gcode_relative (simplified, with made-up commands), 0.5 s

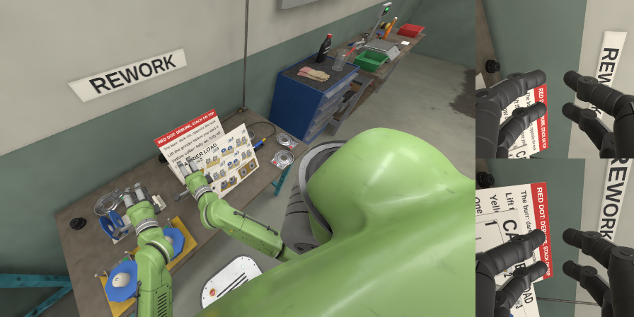R 514 -86 326, 99 -1 -14, 14 0 99, 16, tips 18 -16 147, 18 16 147, -18 16 146, -18 -16 147. L 516 103 324, 99 -1 -12, 12 0 99, 16, tips 18 16 147, 18 -16 147, -18 -16 147, -18 16 147. Base. Camera 93 -42 858, 49 -35 -80, -57 -82 0

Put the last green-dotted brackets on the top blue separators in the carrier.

T1 G91 G1 X0.4 Y-0.6 Z-0.2 A0.0 B0.0 C0.0 S15.6
T2 G91 G1 X0.4 Y-0.6 Z-0.1
M100 (base) 127.0 -81.7 -4.6
